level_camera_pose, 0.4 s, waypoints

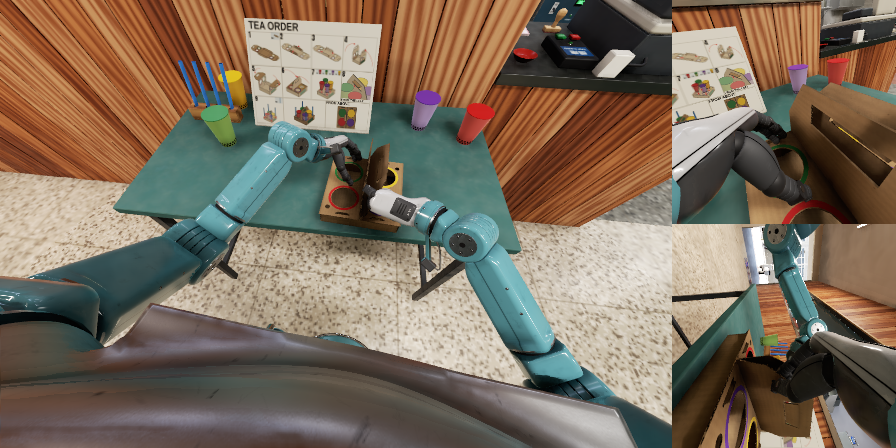R 87 420 322, -18 63 75, -90 -41 13, 0, tips 15 39 124, 21 49 125, 3 50 125. L 49 463 455, 54 84 -12, -25 3 -97, 78, tips 15 0 124, 21 -93 125, 4 -94 125. Base. Camera 533, 0 86 51, 100 0 0
R522605330482563575410459513000t500500500i500500500m500500500 L512616364554584488475503403078t500500500i500500500m500500500 B500500500

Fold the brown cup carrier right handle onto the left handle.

R522605331483564575409460513000t502510496i499493497m500495498 L512618363553584486474500403078m498502501
